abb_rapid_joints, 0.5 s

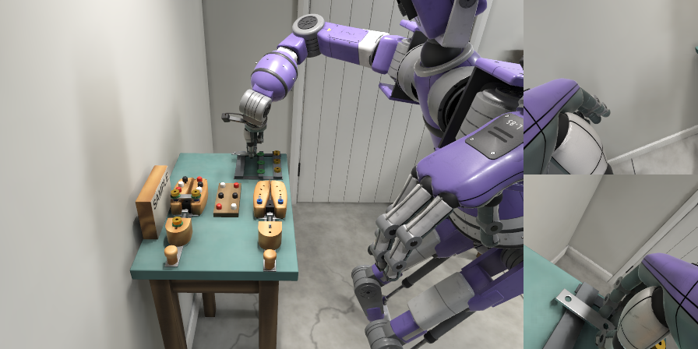R joints 130 47 -125 107 -110 93 -27, 480 -308 34, 1 0 -100, 0 -100 0, 11, tips 16 33 124, 23 60 125, 6 58 125, -10 40 61. L joints 130 119 -53 128 102 -93 21, 269 441 332, 0 0 -100, -98 -18 0, 96, tips 15 12 123, 21 -106 124, 4 -106 125, -13 -107 122. Torso joints 365. Base. Camera 438 709 573, 1 -85 -52, -100 -1 0
T_ROB_R: MoveAbsJ [130.5,46.9,-125.1,106.9,-110.4,93.5,-27.1], vmax, fine, tool0;
T_ROB_R: g_MoveTo 11.5;
T_ROB_R: Set_thumb [15.6,32.7,124.0];
T_ROB_R: Set_index [23.4,60.0,124.9];
T_ROB_R: Set_middle [5.8,58.3,125.1];
T_ROB_R: Set_ring [-9.8,40.1,61.1];
T_ROB_L: MoveAbsJ [129.7,119.4,-53.0,128.1,102.0,-92.8,21.1], vmax, fine, tool0;
T_ROB_L: g_MoveTo 96.0;
T_ROB_L: Set_thumb [15.1,12.0,123.1];
T_ROB_L: Set_index [21.1,-105.7,124.2];
T_ROB_L: Set_middle [4.0,-106.2,125.3];
T_ROB_L: Set_ring [-12.5,-106.9,121.5];
Set_torso [365.2];
Set_base [0.0,0.0,0.0];

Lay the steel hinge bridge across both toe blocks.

T_ROB_R: MoveAbsJ [129.7,33.2,-118.9,113.5,-100.0,101.3,-9.6], vmax, fine, tool0;
T_ROB_R: g_MoveTo 0.0;
T_ROB_R: Set_thumb [16.6,48.7,119.0];
T_ROB_R: Set_index [22.4,52.9,122.8];
T_ROB_R: Set_middle [5.8,50.3,122.1];
T_ROB_R: Set_ring [-9.8,41.1,57.5];
T_ROB_L: MoveAbsJ [129.7,119.6,-53.3,128.2,102.0,-92.6,21.0], vmax, fine, tool0;
Set_torso [366.5];
Set_base [-0.2,-0.2,0.0];
